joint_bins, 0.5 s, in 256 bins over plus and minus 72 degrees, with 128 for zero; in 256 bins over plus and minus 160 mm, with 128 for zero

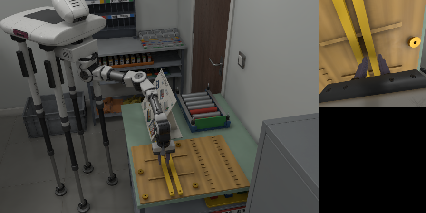R joints -13 94 109 56 -104 -77 4, 887 -157 52, 0 0 -100, -71 -71 0, 30. Torso joints 674. Base. Camera 1567 -1152 1169, -48 69 -54, 82 57 -2

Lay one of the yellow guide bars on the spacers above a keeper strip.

128 125 128 127 130 130 129 69 128 128 128 128
